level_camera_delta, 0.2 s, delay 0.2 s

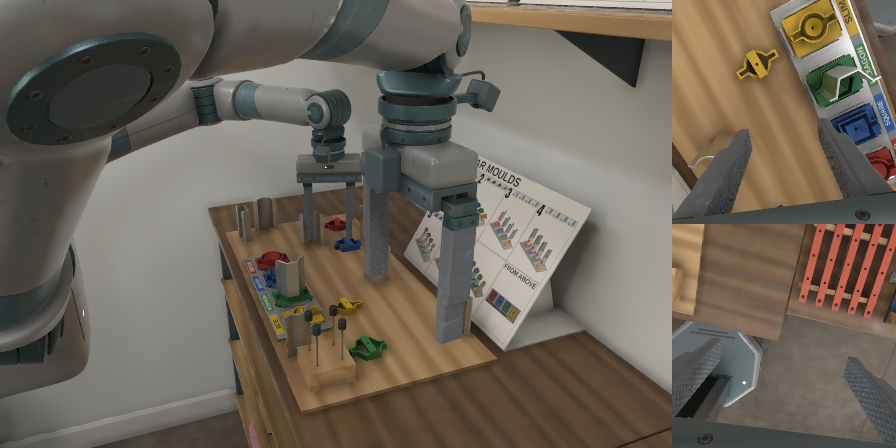R 70 296 489, 0 100 0, 42 0 -91, 128. L -22 481 1043, -1 100 -1, -100 -1 -3, 69. Base. Camera 638, -1 41 91, 100 2 0

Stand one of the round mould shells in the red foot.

R500500500500500500500 L587517535501537499500 B500500500
